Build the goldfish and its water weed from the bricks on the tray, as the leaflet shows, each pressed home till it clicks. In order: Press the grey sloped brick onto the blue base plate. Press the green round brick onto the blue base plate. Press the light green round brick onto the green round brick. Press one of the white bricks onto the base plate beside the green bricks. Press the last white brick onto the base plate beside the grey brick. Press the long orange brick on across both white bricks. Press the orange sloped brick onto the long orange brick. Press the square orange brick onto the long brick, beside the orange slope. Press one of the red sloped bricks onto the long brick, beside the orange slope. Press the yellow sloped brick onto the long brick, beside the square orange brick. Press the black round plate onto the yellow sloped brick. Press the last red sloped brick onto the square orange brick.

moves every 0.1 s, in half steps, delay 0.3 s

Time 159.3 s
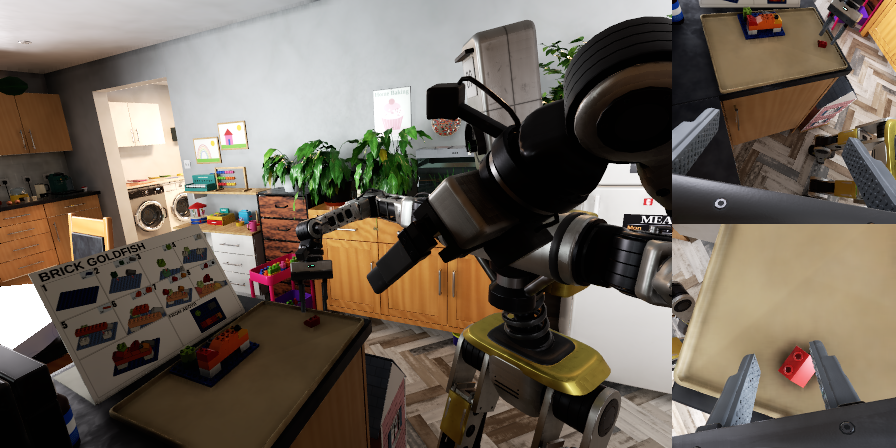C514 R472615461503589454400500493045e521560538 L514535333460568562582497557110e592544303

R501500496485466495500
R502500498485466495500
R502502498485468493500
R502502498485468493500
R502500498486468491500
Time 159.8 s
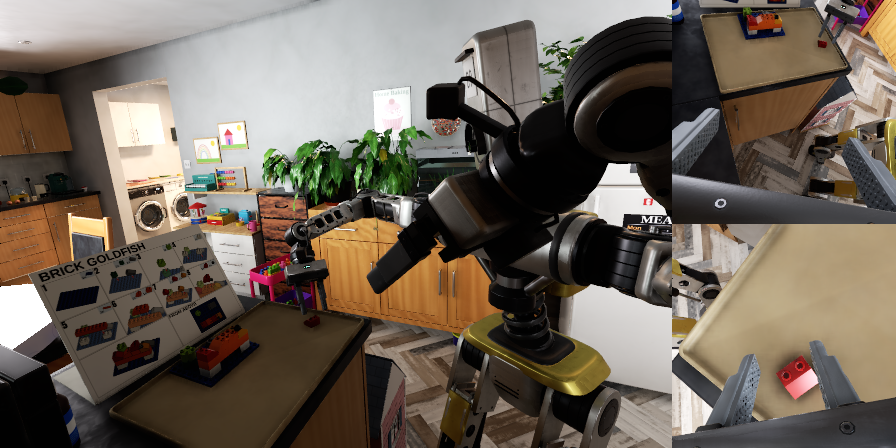C514 R473615460522581446407500463045e516560535 L514535333460568562582497557110e592544303

R502500498488470491500
R500500498491478494500
R500500498493484494500
R500500498497490495500
R500500500
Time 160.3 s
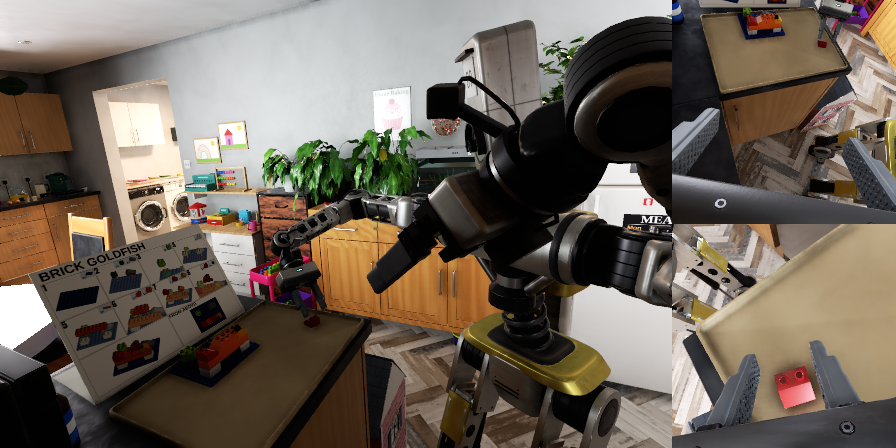C514 R473615460544571445422500437045e507559530 L514535333460568562582497557110e592544303

hold
R500500502500500500500
R500500500
hold
hold
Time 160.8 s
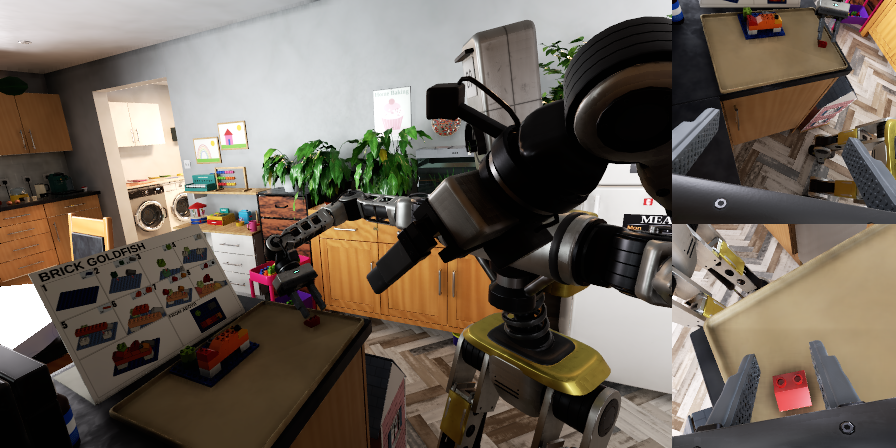C514 R473615460551568447428500431045e504558527 L514535333460568562582497557110e592544303

R500500500502502502500
R500500500503506503500
R500500502505514505500
R498500502507520508500
R498498502510526508500
R498500502514532509500
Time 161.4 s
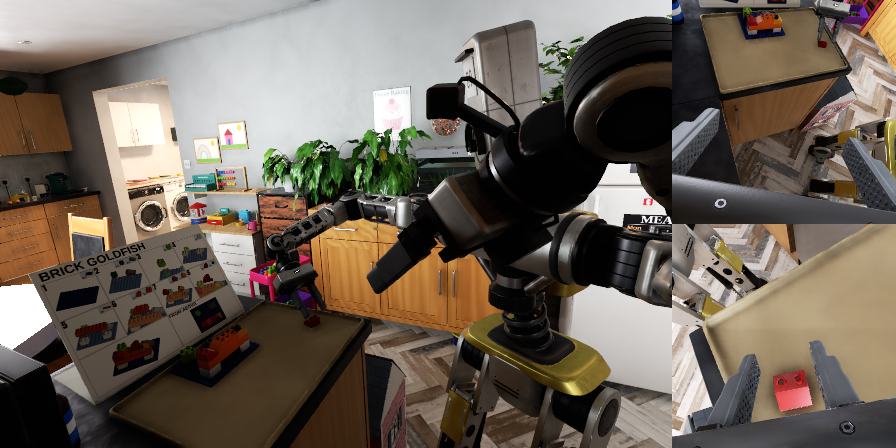C514 R473615460549569447426500432045e504558528 L514535333460568562582497557110e592544303

R500500502514534509500
R500500502515534507500
R497500503515532505500
R497500503515532505500
R498500502515534505500
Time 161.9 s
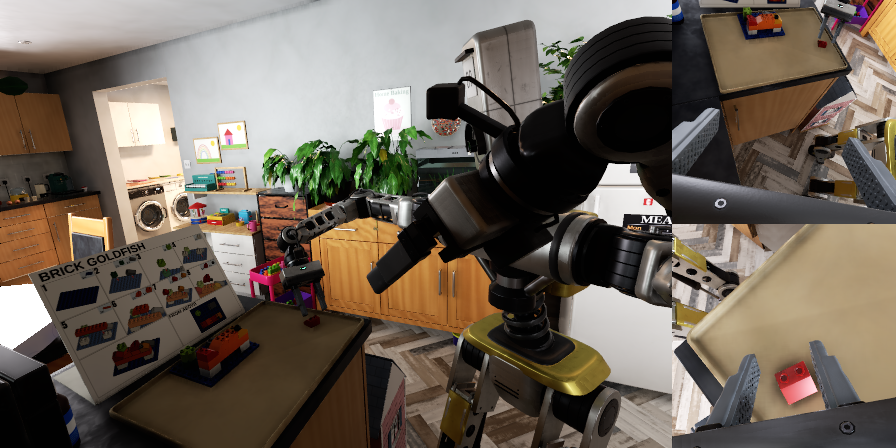C514 R473615460529578445412500453045e513559534 L514535333460568562582497557110e592544303

R498500502514534503500
R500500502514532501500
R497500503514532501500
R498500502512534501500
R498500502510534500500
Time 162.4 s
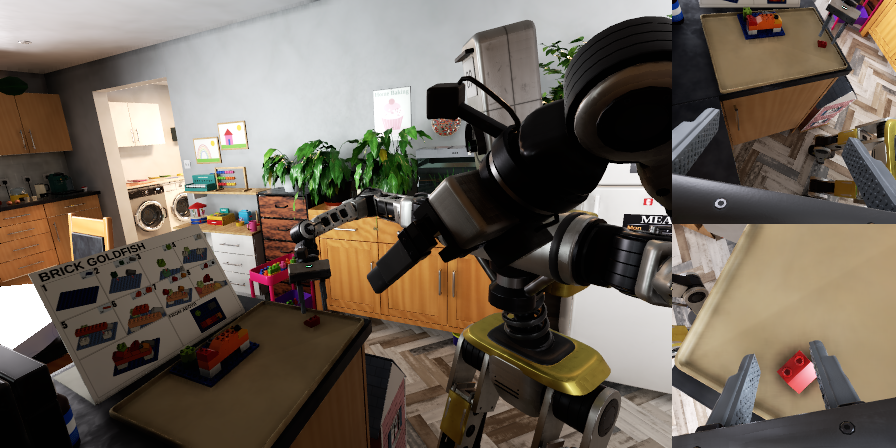C514 R472615461509586450402500482045e520559537 L514535333460568562582497557110e592544303

R500500502511534498500e502504498
R499500504511532498500
R498500502509532498500
R498502502509534496500
R500502502507534495500
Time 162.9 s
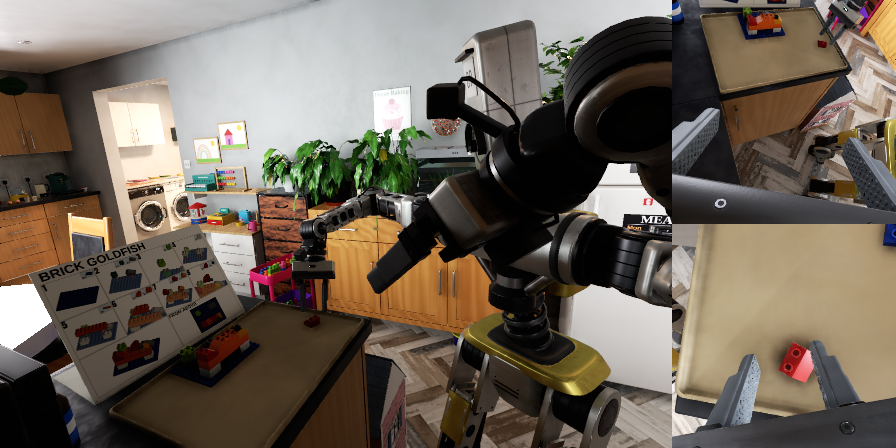C514 R472615462495592460401500513045e522559538 L514535333460568562582497557110e592544303

R499500504507534497500
R498500502507532497500
R498500502505532497500
R498500502502534498500
R500500502502534498500
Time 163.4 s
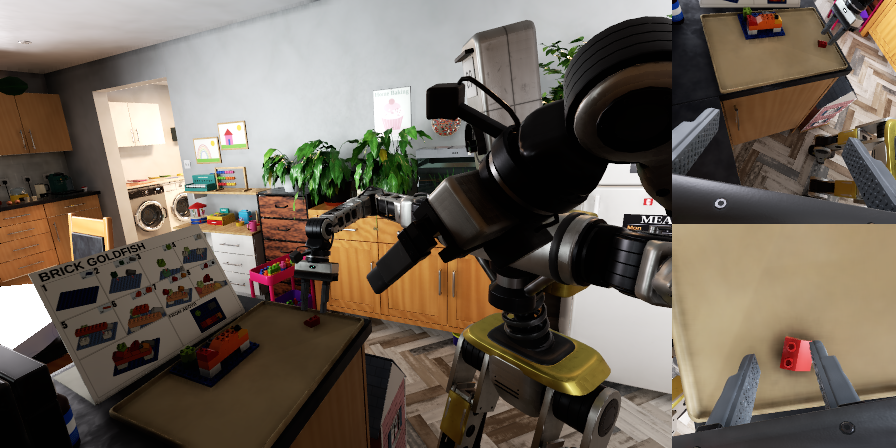C514 R471615462486595470410500543045e521558537 L514535333460568562582497557110e592544303

R500500502502532498500
R498500502500532498500
R498500502500534500500
R497500503500534500500
R497500503500532500500
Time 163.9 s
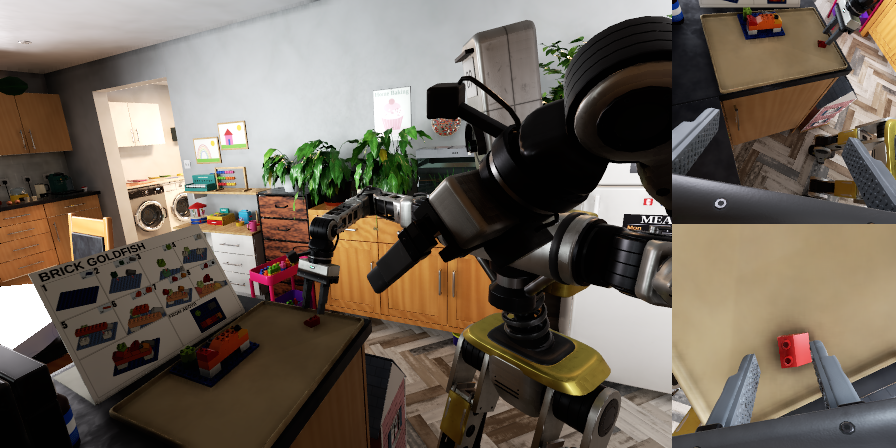C514 R471615463480596479427500568045e518558536 L514535333460568562582497557110e592544303

R498502502500532502500
R500502502497534503500
R500500502497534503500
R498500502499532504500
R498500502499532504500
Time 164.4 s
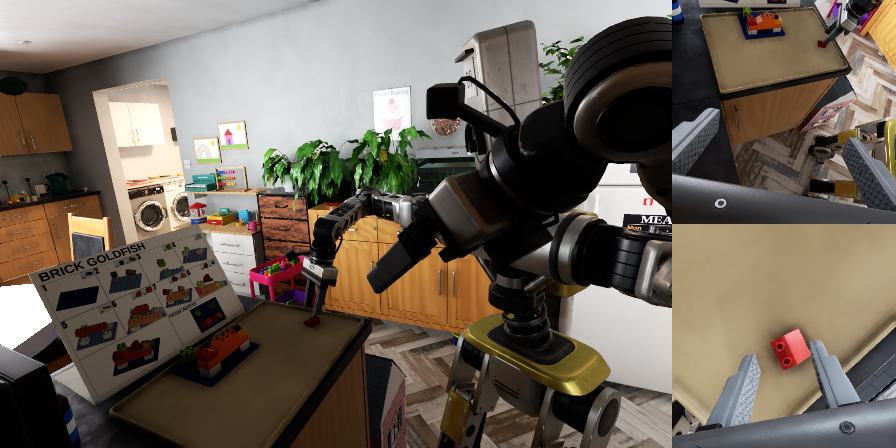C514 R470615463474596486451500587045e517558536 L514535333460568562582497557110e592544303

R497500503499534506500
R499500504499534506500
R500500502499532506500
R498500502499532506500
R498500502500534508500
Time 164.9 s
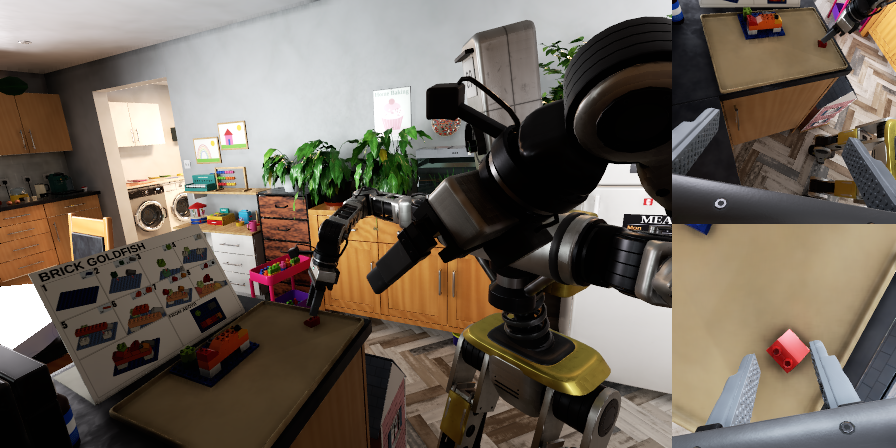C514 R470615464467594493480500598045e515558534 L514535333460568562582497557110e592544303

R498500502500534508500
R498500502502532509500
R498500502502532509500
R500502502502534511500
R497500503502534511500
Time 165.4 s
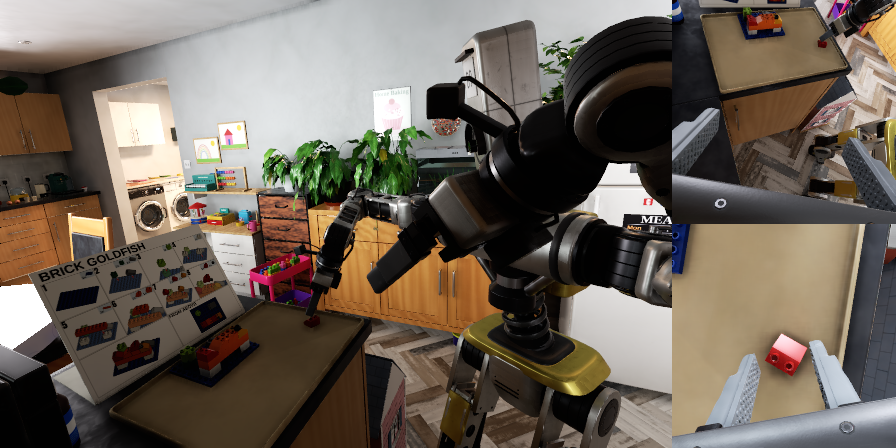C514 R469615464460592504511500599045e510558532 L514535333460568562582497557110e592544303

R497500503504534509500
R498500502504534509500e462498469
R498500502506532510500
R498500502507532508500
R500502502507532508500
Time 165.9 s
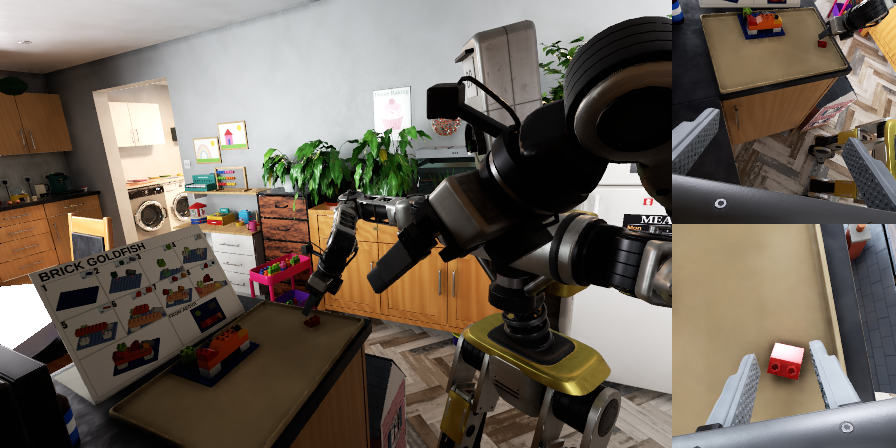C514 R469615465456587519541501591045e502559526 L514535333460568562582497557110e592544303

R500500502505530507500e470498469
R500500502505522505500
R498498502503516503500
R500500502502510502500
hold
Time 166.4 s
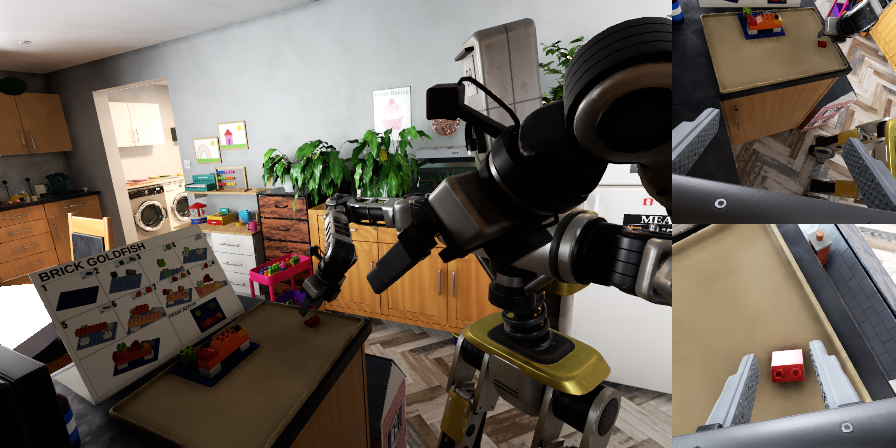C514 R468615466457583537566500575045e493559517 L514536333460568562582497557110e593544303

hold
hold
R498510500
R498520500
R498526500
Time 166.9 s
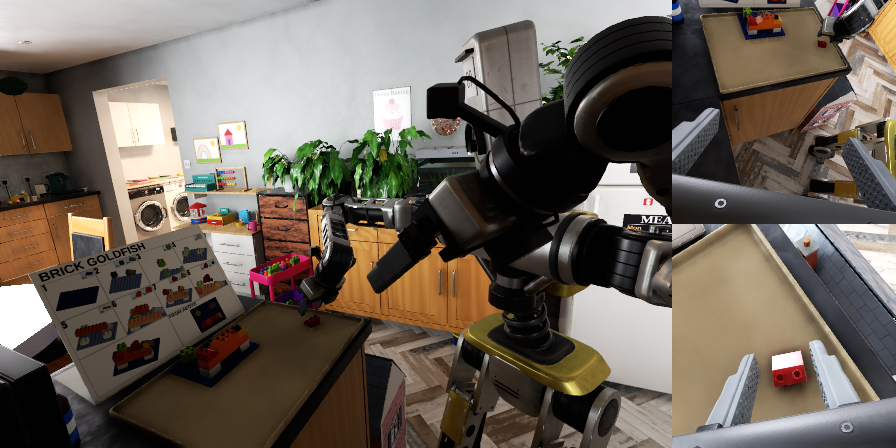C514 R468615466459581542572501570045e491559514 L514535333460568562582497557110e592544303

R500528500500500498500
R500524498
R500516500
R500508500
hold
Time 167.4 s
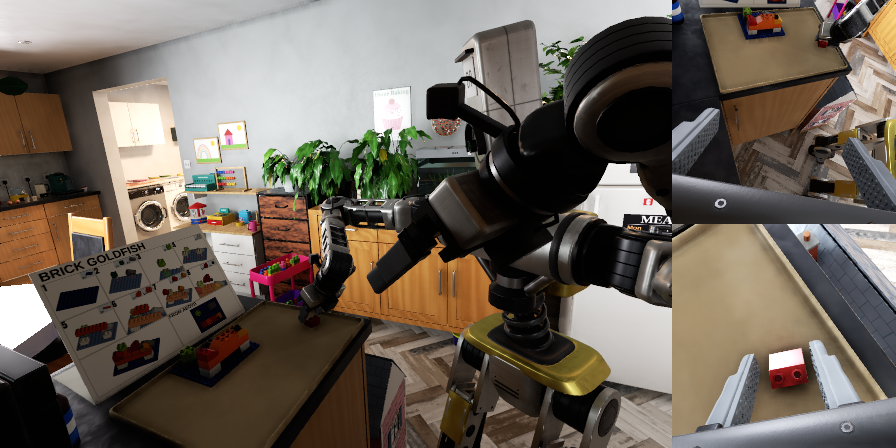C514 R468621466459581542572500570045e490560513 L514535333460568562582497557110e592544303

hold
R500500500500500500460
R500500500500500500460
R500500500500500500466
hold
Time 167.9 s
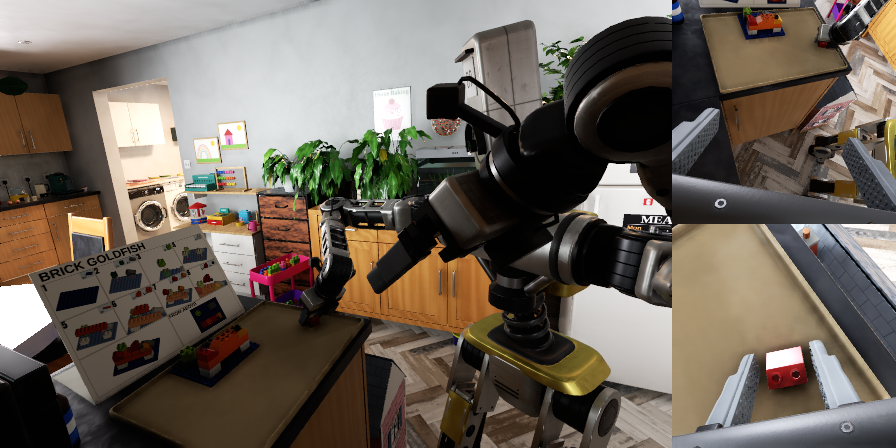C514 R468623466459581542572500570045e490561513 L514535333460568562582497557110e592544303

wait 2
R497488497500498500500
R493474494500492500500
R488458489500484500500
R483446486500478500500
R476436480502472500500
